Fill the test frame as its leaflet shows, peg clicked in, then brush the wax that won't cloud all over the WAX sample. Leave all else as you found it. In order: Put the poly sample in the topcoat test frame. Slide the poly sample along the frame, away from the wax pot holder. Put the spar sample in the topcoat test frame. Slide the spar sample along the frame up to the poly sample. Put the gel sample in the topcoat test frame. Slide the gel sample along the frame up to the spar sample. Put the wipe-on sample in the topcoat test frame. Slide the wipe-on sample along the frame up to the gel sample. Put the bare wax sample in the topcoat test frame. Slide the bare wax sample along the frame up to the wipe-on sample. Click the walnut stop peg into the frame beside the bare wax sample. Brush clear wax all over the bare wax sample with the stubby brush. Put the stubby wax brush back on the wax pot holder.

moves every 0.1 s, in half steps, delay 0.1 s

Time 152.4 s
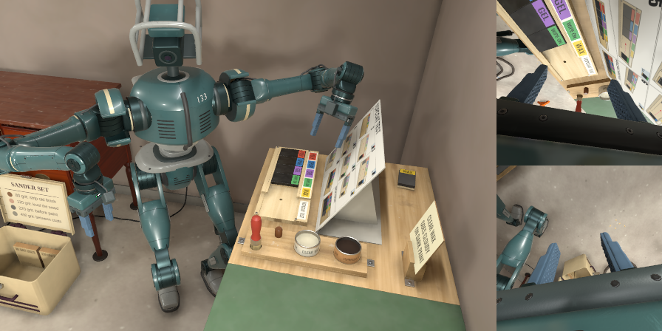C534 R399684451500600500452500412060e331646481 L559661523470592474566500425089e567644604

B501507484
B501504489
B500502494
hold
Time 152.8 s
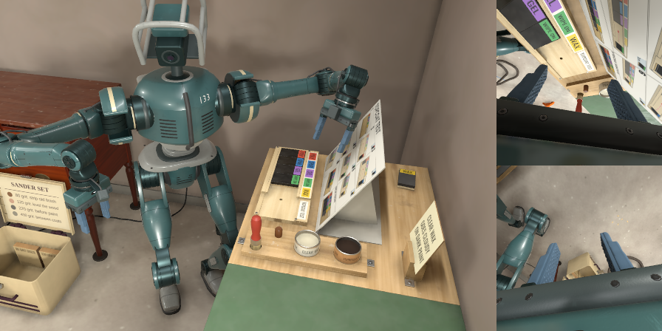C534 R396684453500600500448500415060e330646485 L559661518469592475563500422089e570644600

hold
hold
hold
hold
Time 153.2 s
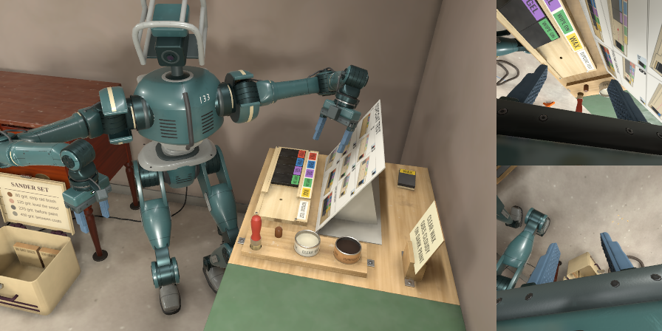C534 R396684454500600500448500415060e330646485 L559661518469592475563500422089e570644600

L516478502499488502500
L534452505496474505500
L550430507494462505500
L560420508494456505500
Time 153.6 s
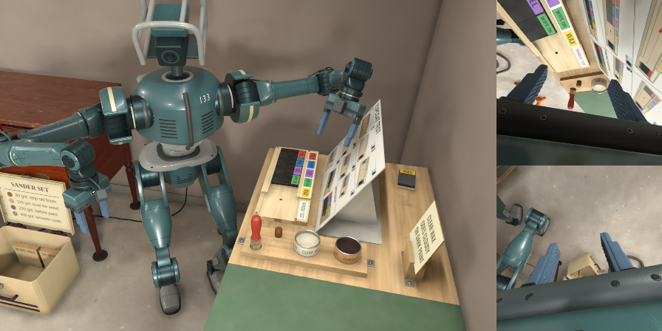C534 R396684454500600500448500415060e330646486 L566652519471590468575500434089e570643600

L571416509494452505500
L582418512494452505500
L590430513494454505500
L599448515494456505500
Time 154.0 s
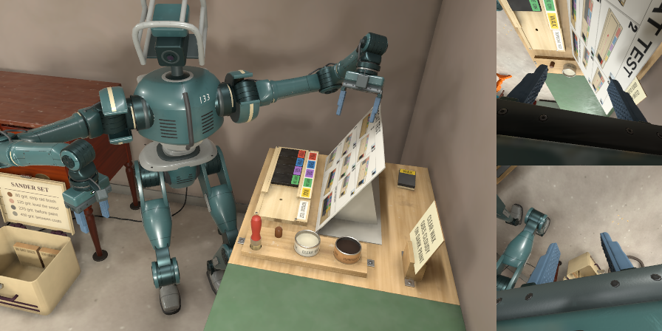C534 R396684454500600500448500415060e330646486 L582635522481587455593502463089e570639597

L608470517496460505500
L614488516498466503500
L615508517500470503500
L613526520500474503500e501482483
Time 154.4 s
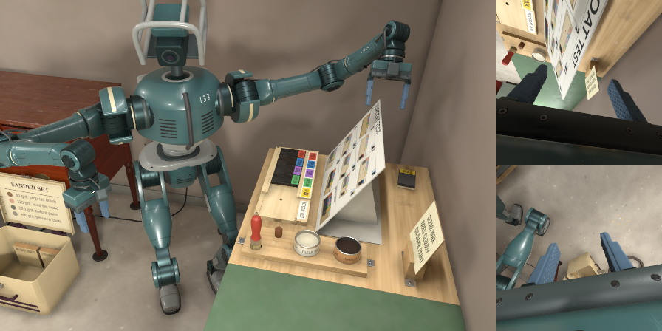C534 R396684454500600500448500415060e330646486 L606631526489586449599506488089e571635593

L606542523500480503500e501480486
L597558524503484502500e499492482
L577576524504488501500e503508490
L562592524503490500500
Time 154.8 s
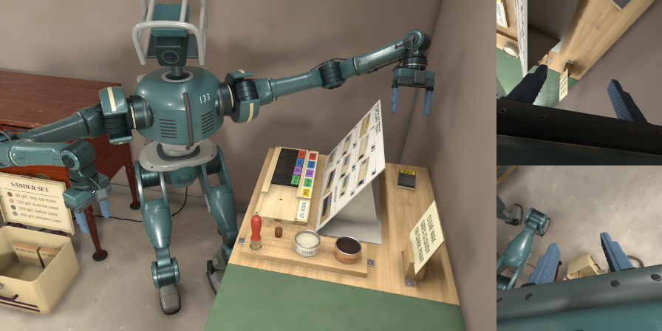C534 R396684454500600500448500415060e330647486 L625643530493586450600509501089e571633589

L542602527
L528612529
L518612526500504497500
L515610524498508496500
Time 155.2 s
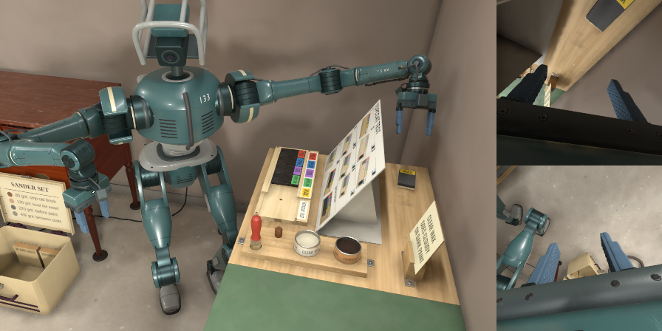C534 R396684454500600500448500415060e330646486 L633666536495586450600508503089e571642596

L513608522496510495500
L511604521495510494500
L509590517493512492500
L510572513495510494500
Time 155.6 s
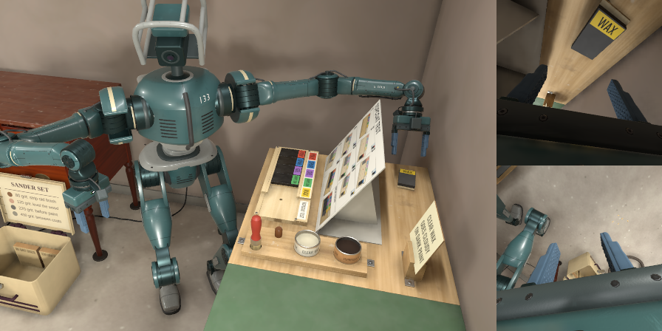C534 R396684454500600500448500415060e330646486 L635687540495585447600503495089e570647601

L508548509496506495500
L504530505498504496500
L500514503
hold
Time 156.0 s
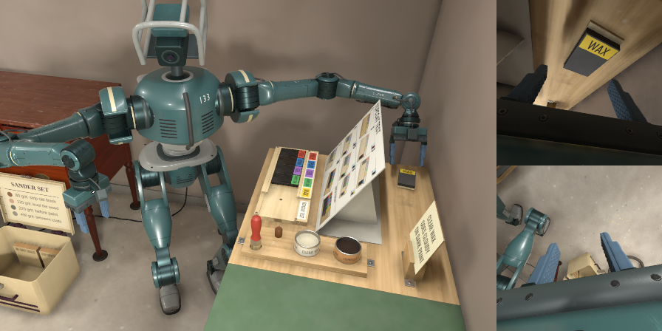C534 R396684454500600500448500415060e330646486 L636695542495584446600500491089e570647601

hold
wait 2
L506516492
L509532484500500500497
L510546480
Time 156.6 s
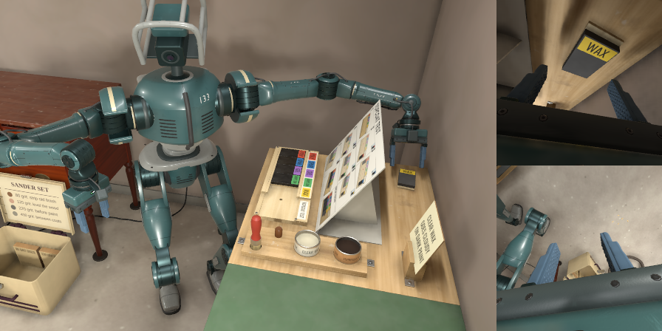C534 R396684454500600500448500415060e330646486 L637698540495584446600500491086e570647599

L506548482
L502538487
L502522491500500500460
L501510496500500500460
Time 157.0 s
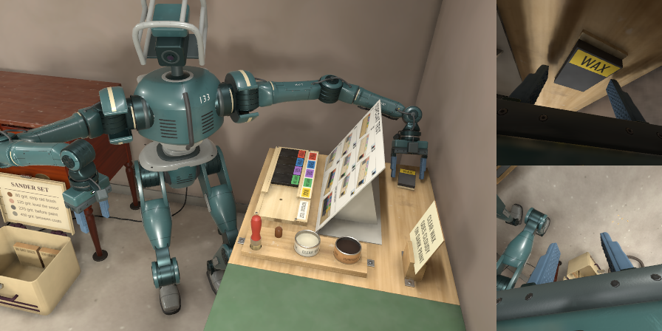C534 R396684454500600500448500415060e330646486 L638706537495584446600500491077e572647594

L500506500500500500460
L500502500500500500460
L500500500500500500490
L500500500500500500490
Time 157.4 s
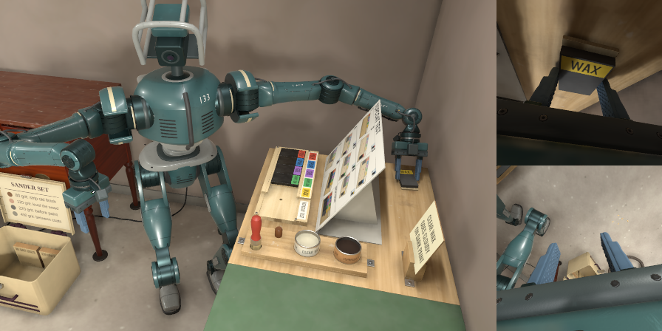C534 R396684454500600500448500415060e330646486 L638707537495584446600500491055e572647594

L500500500500500500490
L500500500500500500490
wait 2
L497480500
L492456501499502502500
L488434503497504500500
